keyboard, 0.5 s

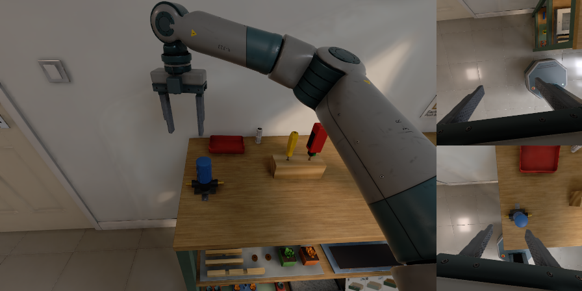R -95 267 453, 1 100 0, 99 -1 -16, 80. L -502 234 149, 0 100 0, 99 0 10, 128. Base. Head -6 36. Camera 521, 0 58 81, 100 0 0

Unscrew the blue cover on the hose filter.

R> d26 f24 s1 e21
